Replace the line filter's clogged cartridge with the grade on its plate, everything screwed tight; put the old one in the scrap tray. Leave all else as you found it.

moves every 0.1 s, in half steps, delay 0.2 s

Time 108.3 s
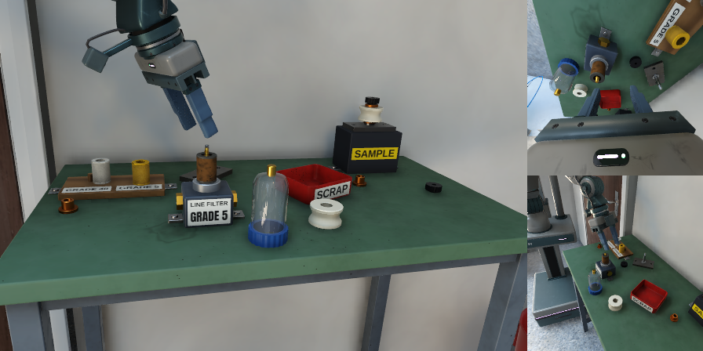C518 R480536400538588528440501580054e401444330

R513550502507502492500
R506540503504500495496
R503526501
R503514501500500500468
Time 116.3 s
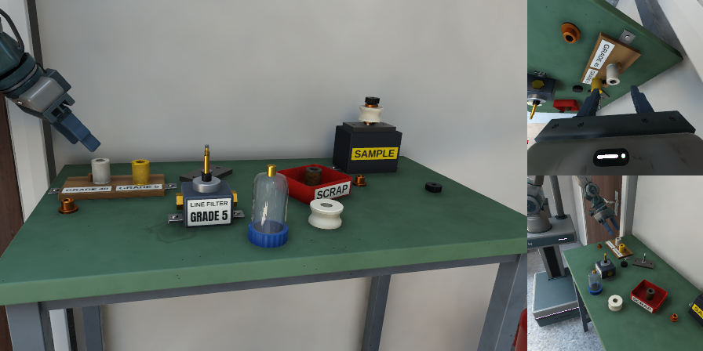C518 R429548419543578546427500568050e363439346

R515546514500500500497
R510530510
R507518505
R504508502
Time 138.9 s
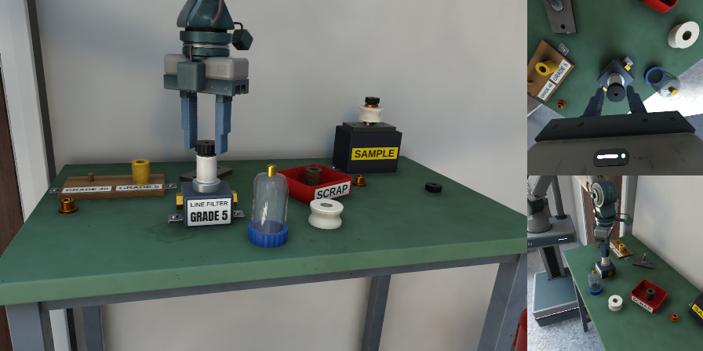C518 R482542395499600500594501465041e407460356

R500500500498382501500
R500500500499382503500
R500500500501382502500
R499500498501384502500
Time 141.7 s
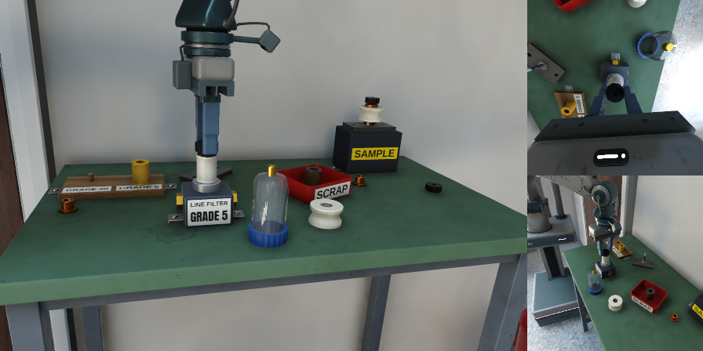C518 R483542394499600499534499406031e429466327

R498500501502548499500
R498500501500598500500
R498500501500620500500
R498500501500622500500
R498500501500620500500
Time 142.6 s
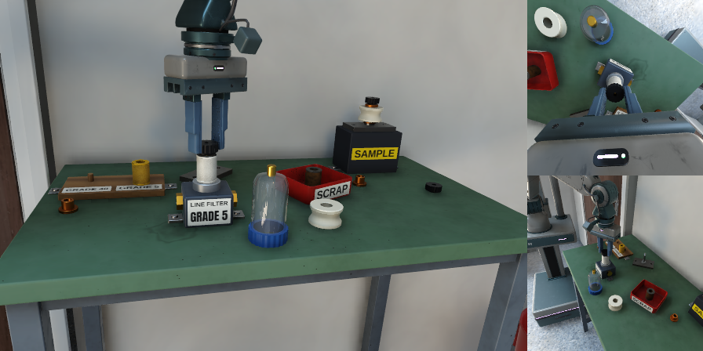C518 R483542394499600500423499437031e424462333

R498500501499620498500
R498500501499620498500
R498500501499620498500
R498500501499620498500
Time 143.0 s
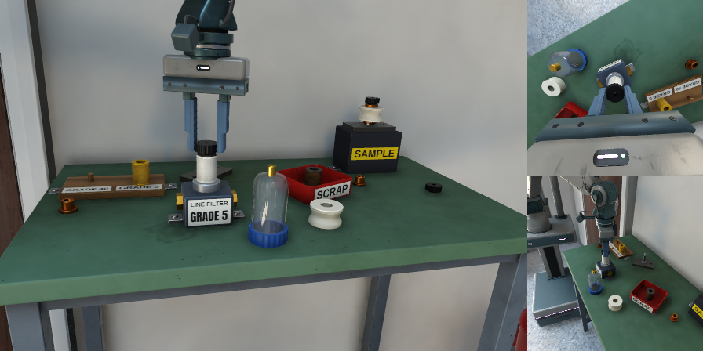C518 R483542394499600500402499520031e420460338

R498500501499620498500
R498500501497622499500
R498500501498622501500
R498500501497620499500
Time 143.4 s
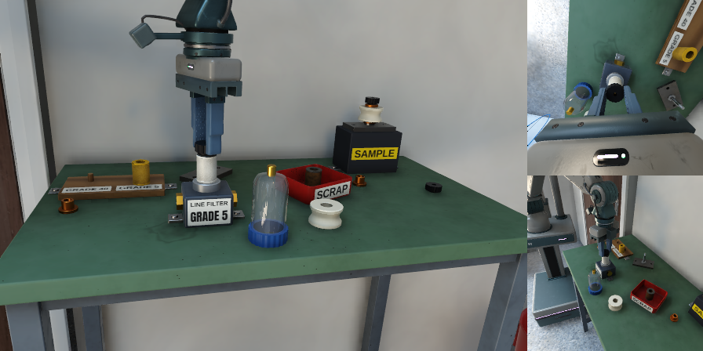C518 R483542394499600500453499588031e416459343

R498500501497620499500
R498500501498620501500e488502519
R498500501498620501500
R498500501500620500500
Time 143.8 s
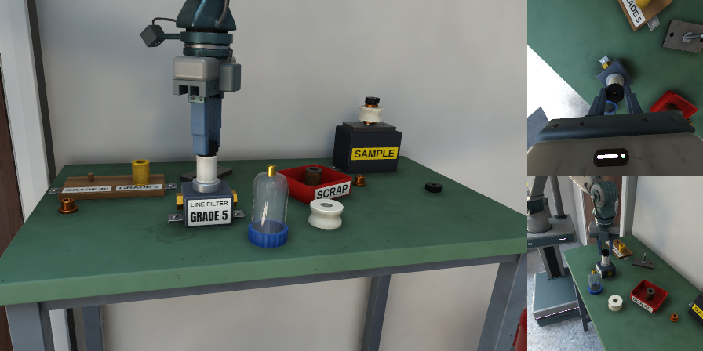C518 R483542394499600500539500592031e412459348

R498498501500620500500
R498498501498620501500
R498498501500620500500
R498498501500620500500
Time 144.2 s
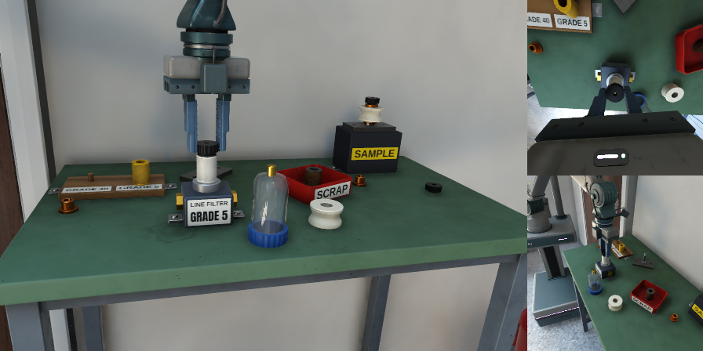C518 R483542394499600500596501528031e409459352

R498498501500612500500
R498498501500572500500
hold
R498498501500504500500
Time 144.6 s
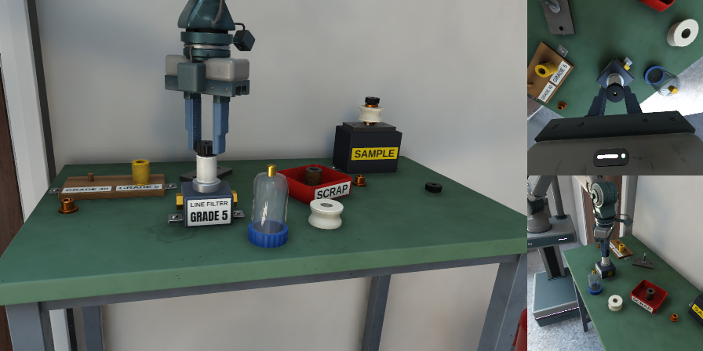C518 R482542394499600500584501445031e406461357

hold
R498498501500500500510
hold
hold
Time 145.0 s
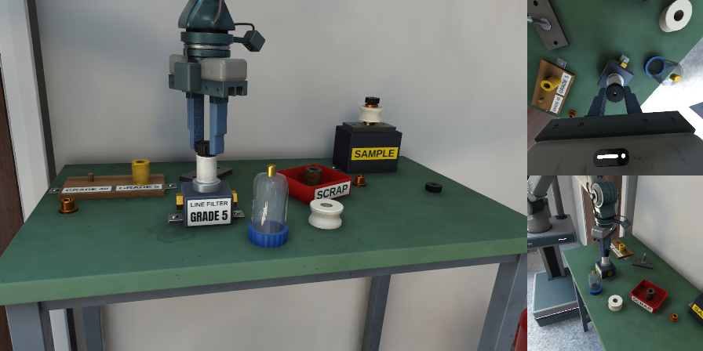C518 R482542394499600500576501435031e406461358

hold
R501500497500492500500
R501500497500452500500
R502500499500408500500
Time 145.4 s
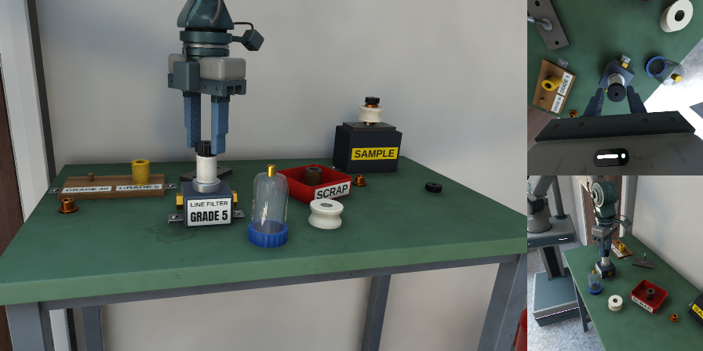C518 R482542395499600500576501435041e406461358

R500500500500386500500
R500500500500382500500
R499500498498382501500
R500500500498382501500
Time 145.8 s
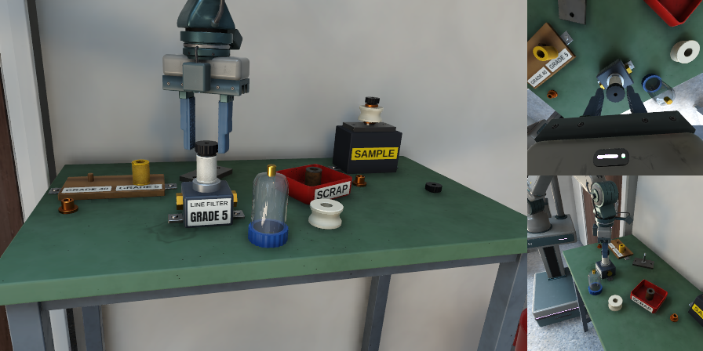C518 R482542395499600500599501486041e408460355

R500500500501382502500
R500500500501382502500
R500500500501384502500
R500500500500384500500
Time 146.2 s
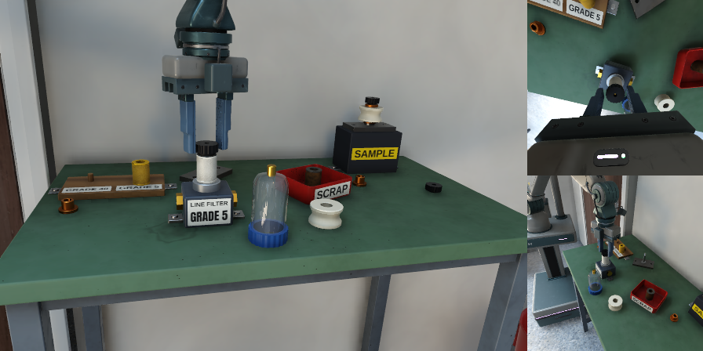C518 R482542394499600499575501566041e411459350

R500500500500382500500
R500500500501382502500
R500500500501382502500
R501500497500384500500
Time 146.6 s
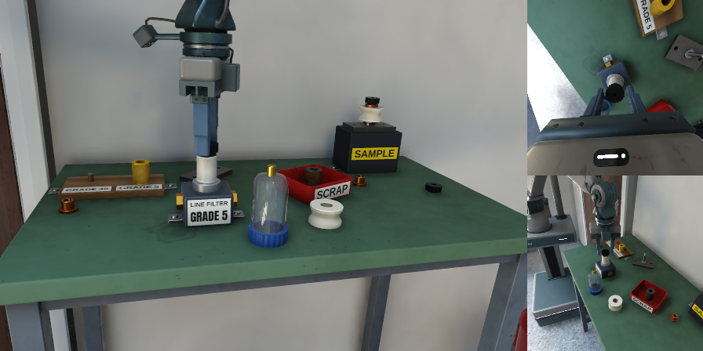C518 R482542394500600500498500600041e414459345

R499498498500384500500
R500500500500382500500
R500500500500382500500
R500500500500382500500
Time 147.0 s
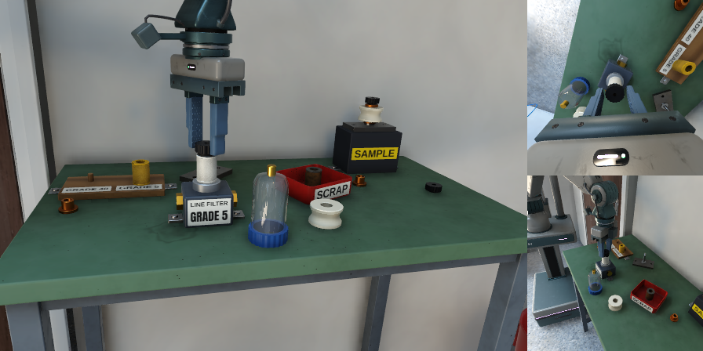C518 R482542394499600500423500564041e418459340

R500500500500382500500
R500500500500382500500
R500500500500384500500
R500500500500384500500
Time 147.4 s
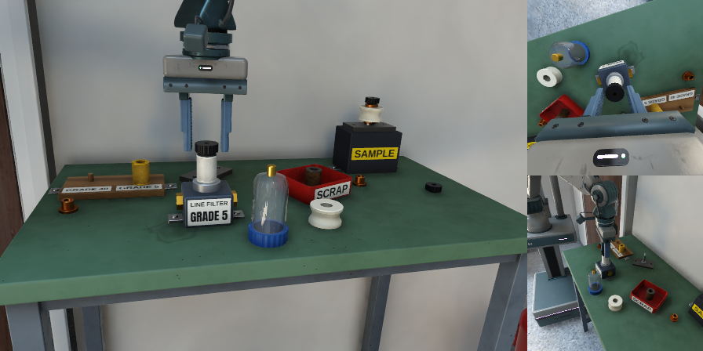C518 R483542394500600500402500482041e421461336

R500500500500382500500
R500500500500382500500
R500500500500382500500
R500500500500388500500
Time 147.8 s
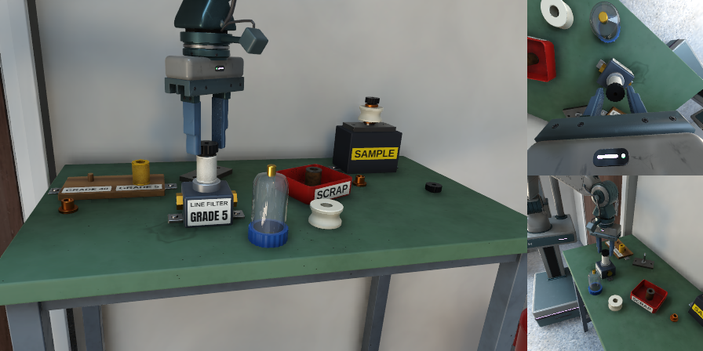C518 R483542394500600500450500413041e425463331

R499500498500416500500
R499500498501450502460
R500500500500478500460
R501500502500494500468
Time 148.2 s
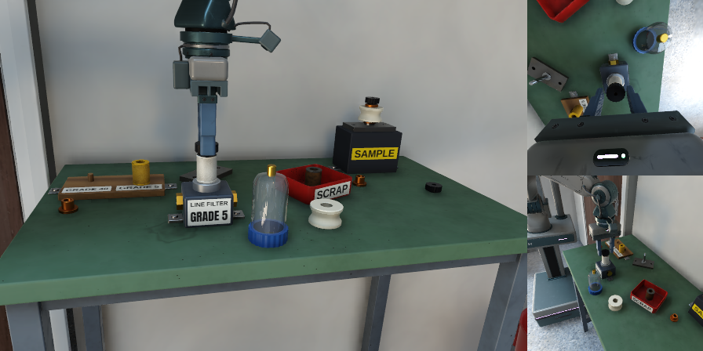C518 R483542394500600500524500403041e429465327

hold
hold
hold
R501500502500550500500
R501500502500598500500
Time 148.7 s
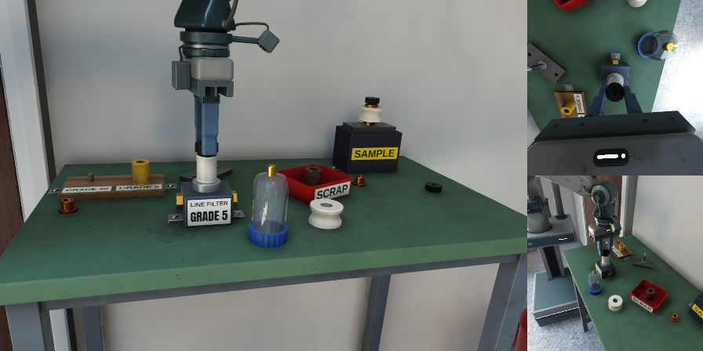C518 R483542394499600500534500406032e429466327

R501500502500620500500
R501500502500622500500
R500500500499622498500
R500500500497622499500
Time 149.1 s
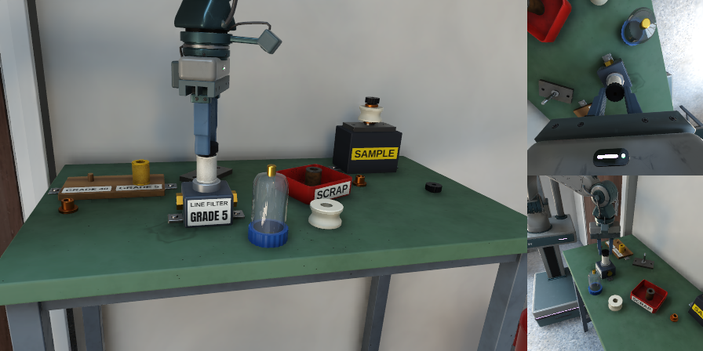C518 R483542394499600500479500402032e427464330

R500500500498620501500
R500500500500620500500
R499500498498620501500
R499500498498620501500
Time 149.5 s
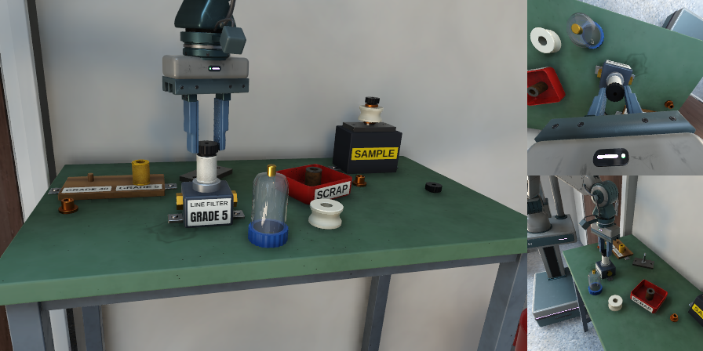C518 R483542394499600500411499455032e422461335

R499500498498620501500
R497500499498620501500
R497500499500620500500e487498517
R497500499500620500500
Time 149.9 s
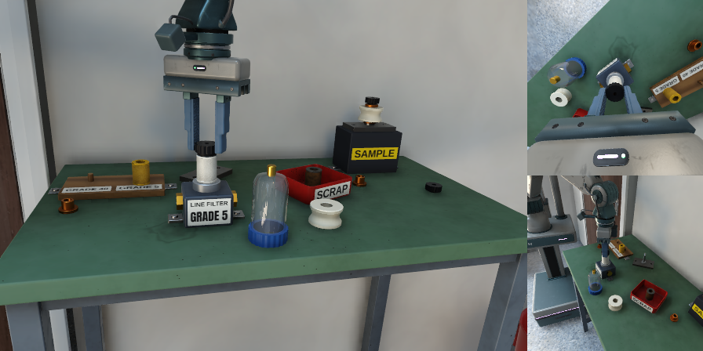C518 R483542394499600500409499541032e418460339

R497500499498620501500
R497500499498622501500
R497500499498622501500
R496500500497620499500
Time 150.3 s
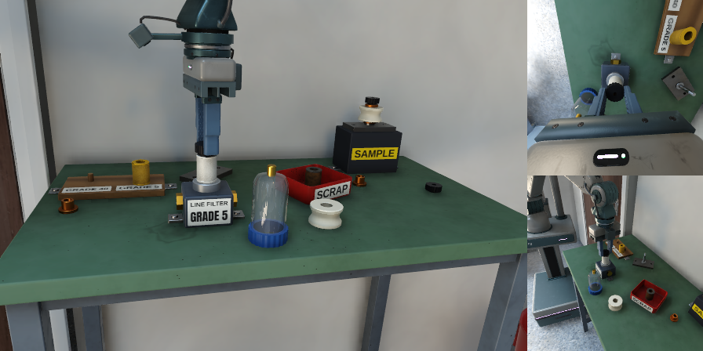C518 R483542394499600500474500596032e415459343

R496500500497620499500
R497500502498620501500
R497500502500620500500
R497500502500620500500
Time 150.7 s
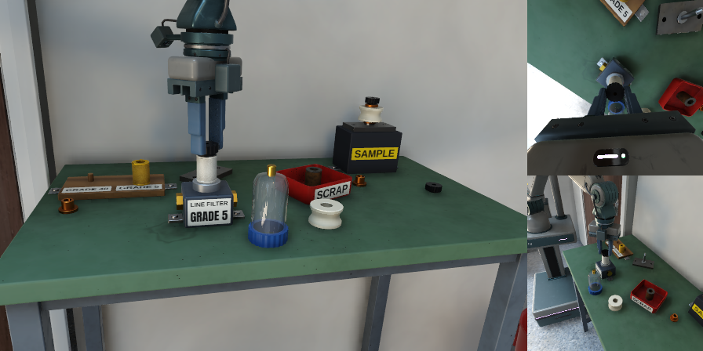C518 R483542394500600500559500581032e412459348

R498500501500620500500
R498500501500620500500
R498500501500620500500
R499500503499612498500
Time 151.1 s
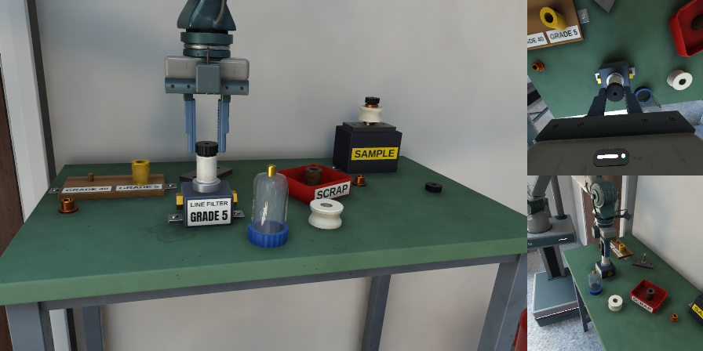C518 R483542394499600500600501506032e408460353

R499500503499570498500
R499500503499526498500
hold
hold
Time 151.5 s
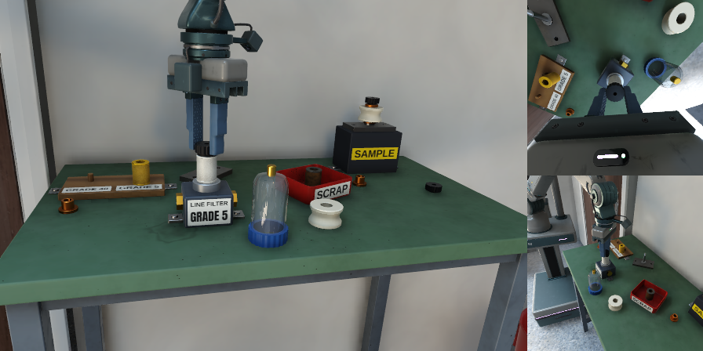C518 R482542394499600500578501437032e406461358

R500500500500500500500
hold
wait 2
R500500500500500500510
hold
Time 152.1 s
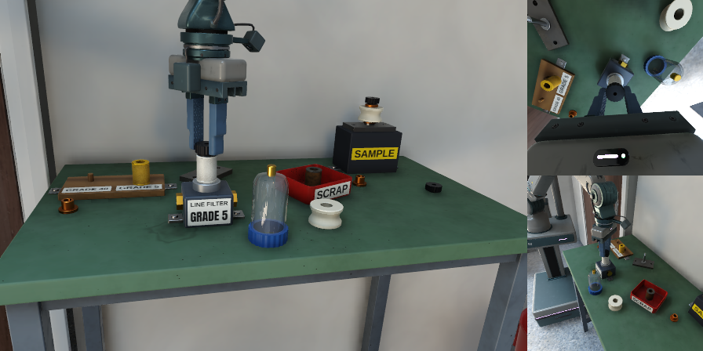C518 R482542394499600500576501435032e406461358

hold
R500500500
R500500500500496500500
R500500500500460500500
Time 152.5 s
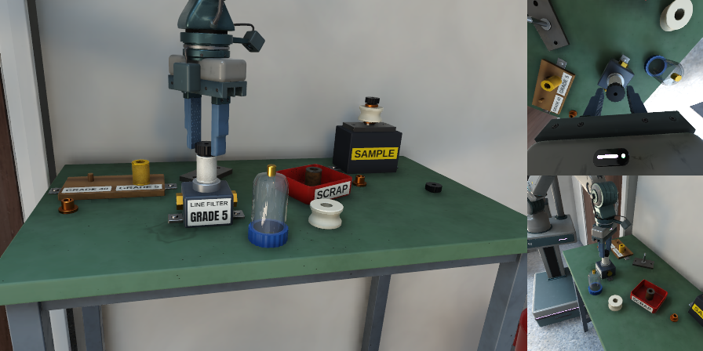C518 R482542394499600500576501435042e406461358

R500498500500414500500
R500498500500388500500
R500500500500384500500
R500500500500384500500
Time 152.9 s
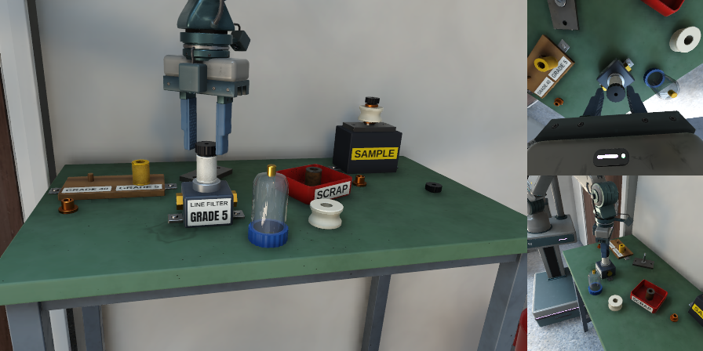C518 R482542394499600500596501471042e407461356

R500500500500384500500
R500500500500384500500
R500500500501382502500
R499500498499382503500
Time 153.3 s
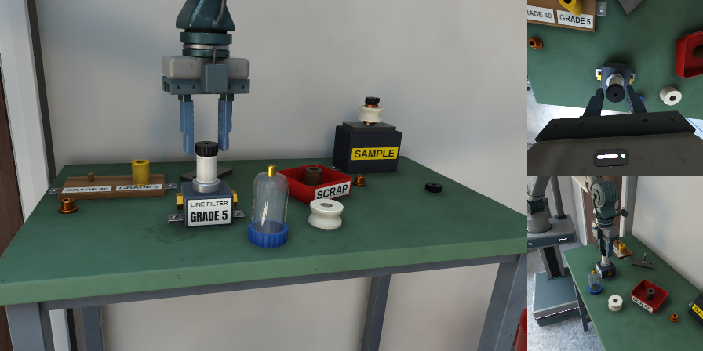C518 R482542394500600500585500553042e410459351

R501500497500384500500
R500500500500384500500
R500498500500384500500
R500500500501384502500
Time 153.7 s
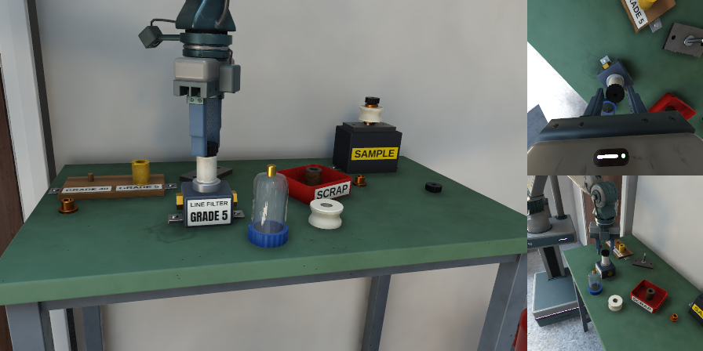C518 R482542394500600500515500599042e413459346

R500500500501386502500
R500500500500410500500
R500500500500442500460
R500500500500472500460
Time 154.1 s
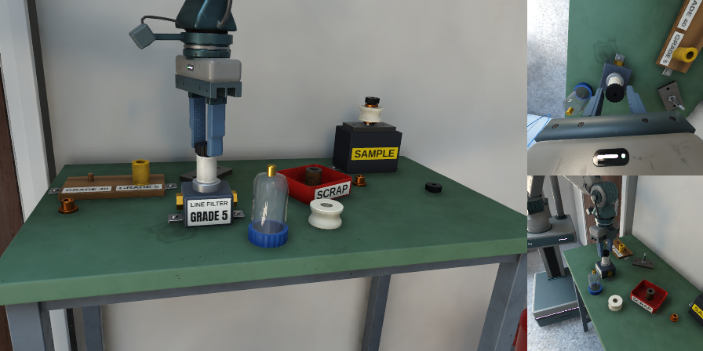C518 R483542394499600500437500577042e417459342

R498500501500490500468
hold
hold
hold
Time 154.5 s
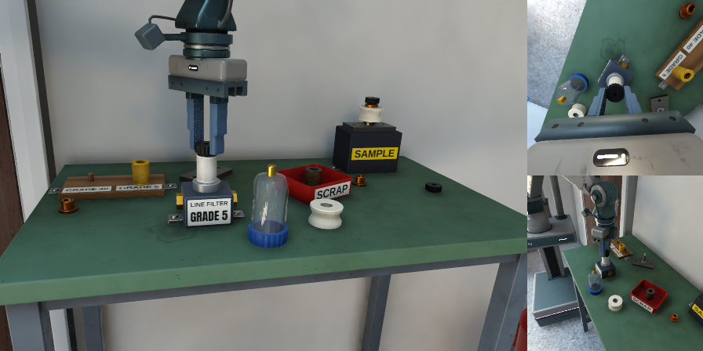C518 R483542394499600500423500564032e418460340

R500500500500546500500
R500500500500592500500
R498500501500610500500
R498500501500610500500
R498500501500608500500
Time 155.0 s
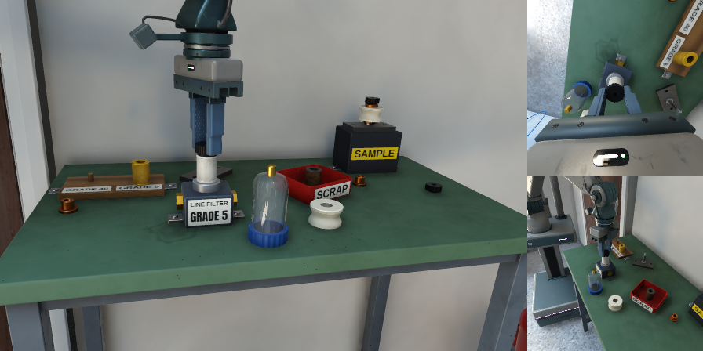C518 R483542394499600500447500585032e416459342

R498500501500608500500
R498500501498610501500
R498500501499610498500
R500500500499610498500
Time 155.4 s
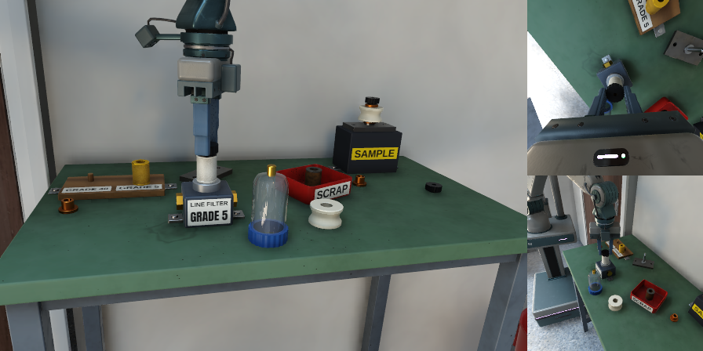C518 R483542394499600500524500597032e413459346

R500500500500606500500
R498500501500592500500
R498500501500572500500
R498500501500552500500
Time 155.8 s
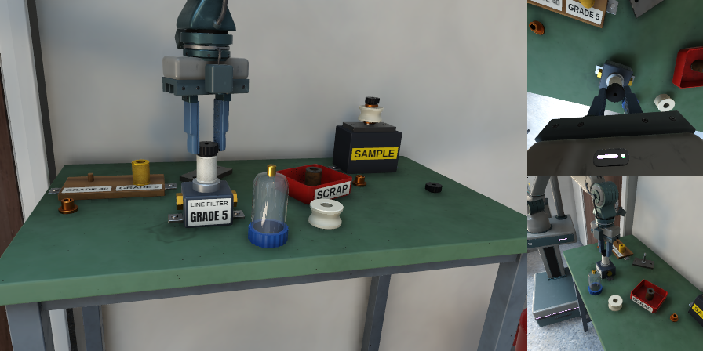C518 R482542394499600500587501550032e410460351

R499500498500536500500
R499500498500520500500
hold
hold
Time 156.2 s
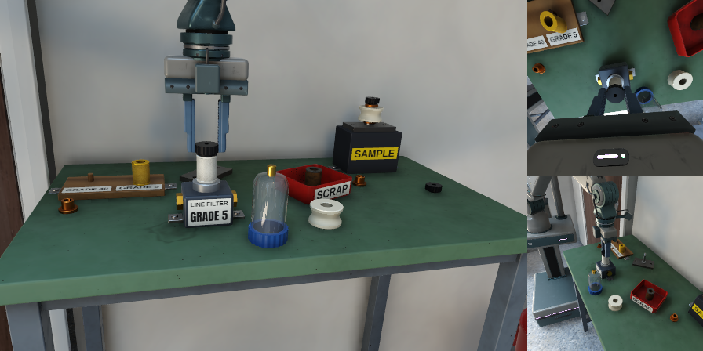C518 R482542395499600500599501513033e408460353

R498500497498530501500
R498500497500556500500
R498500497500566500500
R497500499500564500500
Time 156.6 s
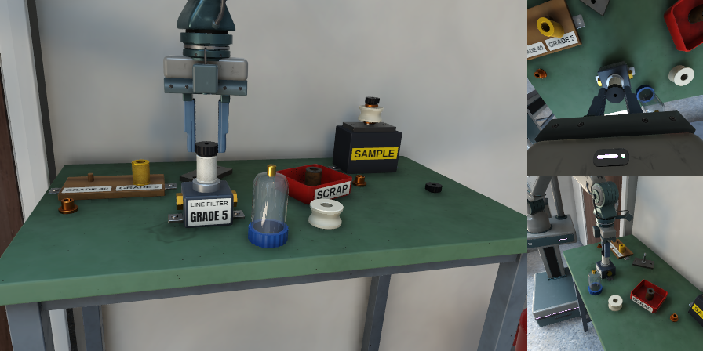C518 R483542395500600500600500502033e408460354

R497500499500548500500
R497500499500528500500
R499500498498514501500
hold
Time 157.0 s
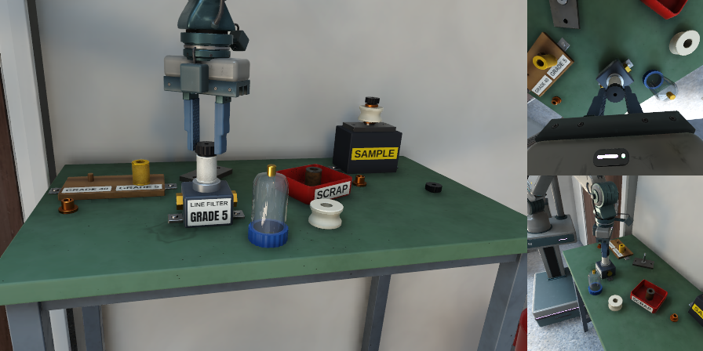C518 R483542395500600500592500462033e407461356

hold
R497500499500502500512
hold
hold
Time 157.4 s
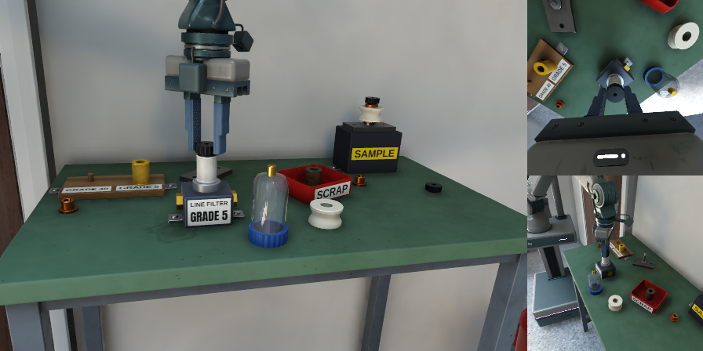C518 R483542395499600499590500457032e407461357

hold
R502496499500494500504
R502480499500466500500
R505464497500434500506
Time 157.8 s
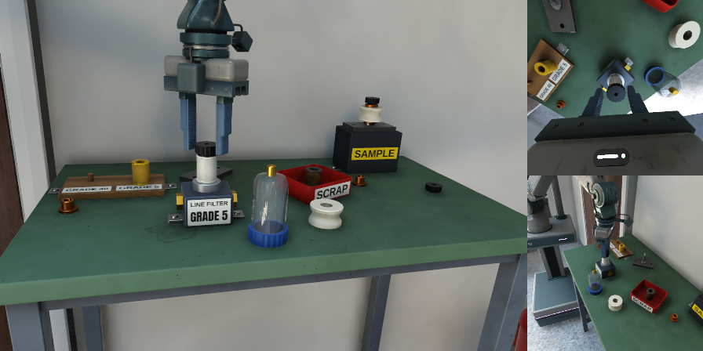C518 R482542395499600499590500456044e406461357

R515464489501410502500
R526474481501398502506
R540488473501394502500
R547494469500392500506
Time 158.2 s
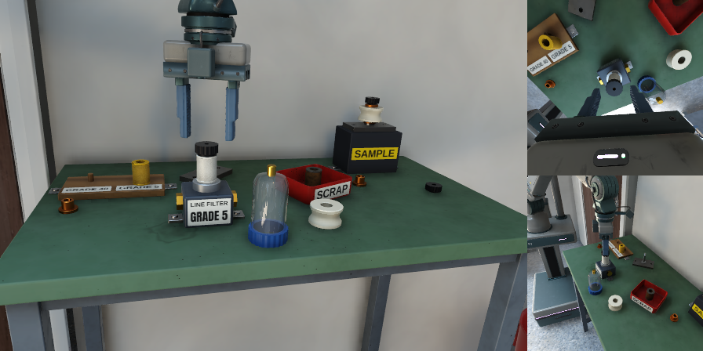C518 R483536394499600499600501497054e408460353

R551500469500392500500
R553500468501392502506
R552502466501392502500
R550504467500392500504
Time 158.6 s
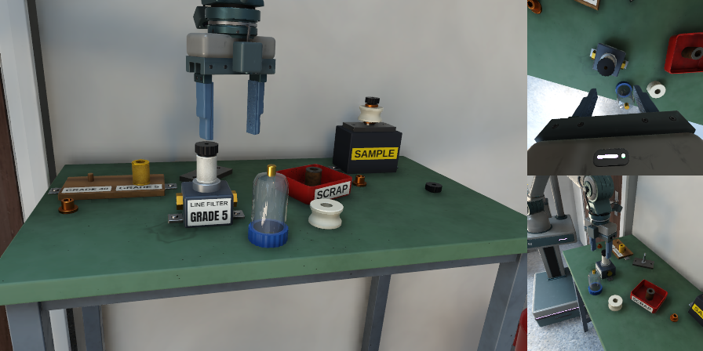C518 R493535387500600499573501569066e416462347

R541510475500394500500
R530518481500400500500
R518522487500422500500
R507520496500446500500
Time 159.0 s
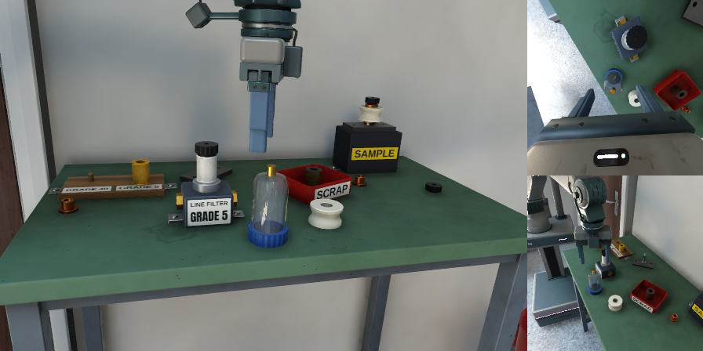C518 R503535381499600500502500600076e425468341

R502514499500468500500
R500510500500482500500
hold
hold
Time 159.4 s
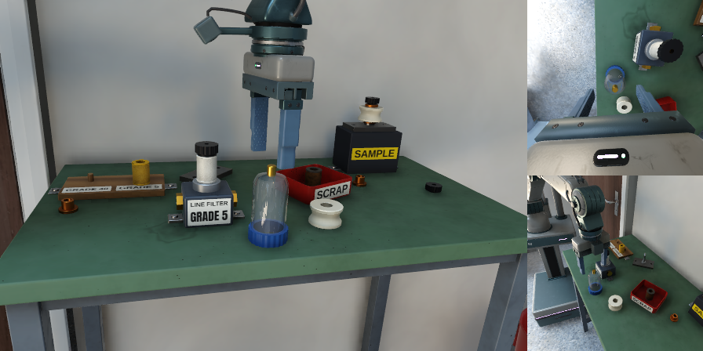C518 R506540379499600500459500591076e428471339

hold
R500526500500500500495
R500552500500500500489
R500572500
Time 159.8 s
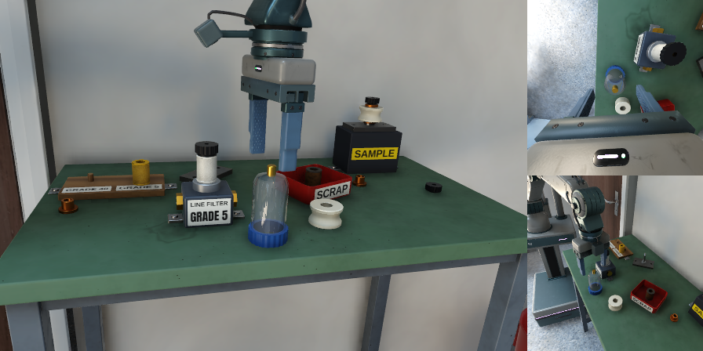C518 R506540379499600500456500590076e429471339

R500572500500500500497
R497558499
R498536501
R500520500
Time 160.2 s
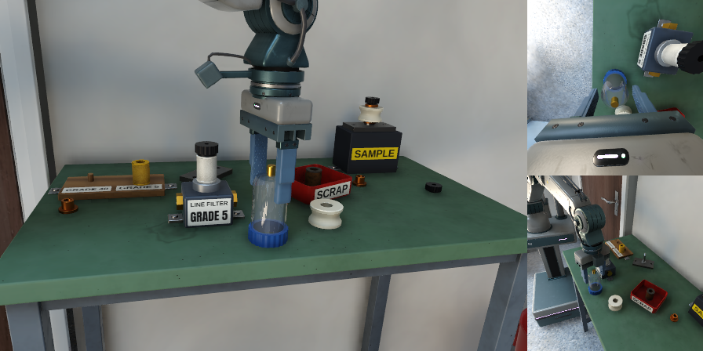C518 R506554379499600500456500590062e431474340

R500512500
hold
R500500500
R500500500500500500460
